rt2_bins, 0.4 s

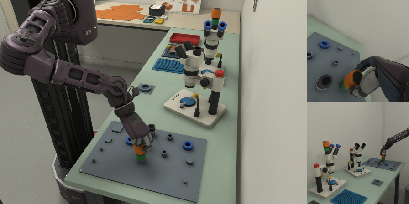R 477 -397 83, 0 0 -100, 87 -48 0, 38, tips 12 12 104, 20 63 105, 5 64 105, -9 36 47, -18 35 43. Base. Camera 673 -917 651, -23 78 -59, 96 29 0

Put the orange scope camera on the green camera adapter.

0 128 128 128 128 128 128 92 129 123 128 128 135 128 128 134 128 128 128 131 129 126 130 128 128 128
